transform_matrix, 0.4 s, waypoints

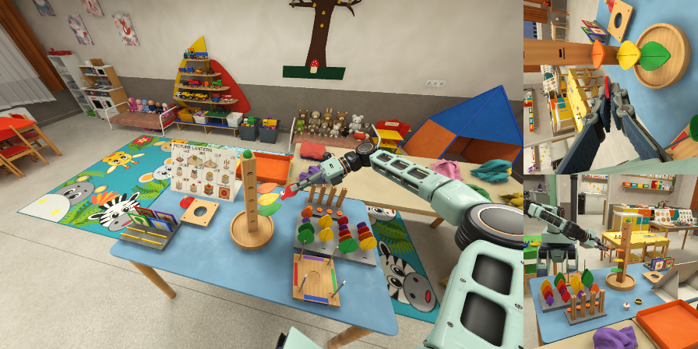R 482 324 309, -53 68 -50, 58 -14 -80, 3. Base. Camera -7 179 794, 65 40 -64, 52 -85 0
matrix: 0.621 0.578 -0.530 0.482 0.716 -0.143 0.683 0.324 0.319 -0.803 -0.503 0.309; gripper: 0.003
base: 0.000 0.000 0.000

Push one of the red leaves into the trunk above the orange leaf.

matrix: 0.857 0.164 -0.489 0.491 0.512 -0.149 0.846 0.391 0.066 -0.975 -0.212 0.367; gripper: 0.000
